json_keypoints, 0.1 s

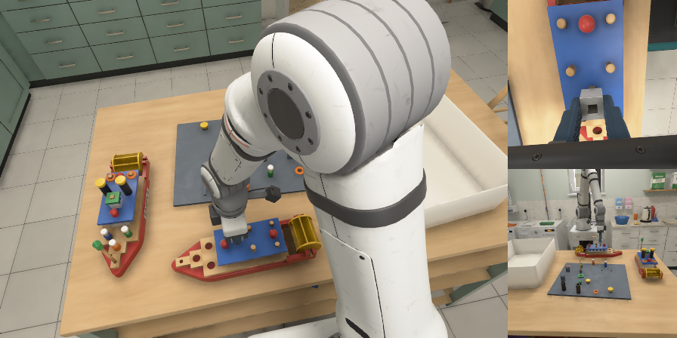R 387 166 128, -1 1 -100, -100 -2 1, 24. Base. Camera 49 156 796, 60 -8 -79, -18 -98 -5
{"arm": {"points": [387.2, 164.7, 248.0, 408.8, 166.7, 127.9, 364.4, 165.9, 128.2]}, "base": [0.0, 0.0, 0.000]}

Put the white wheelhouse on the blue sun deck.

{"arm": {"points": [386.9, 164.2, 241.7, 396.2, 166.1, 121.7, 376.2, 165.8, 121.8]}, "base": [0.1, 0.0, 0.000]}
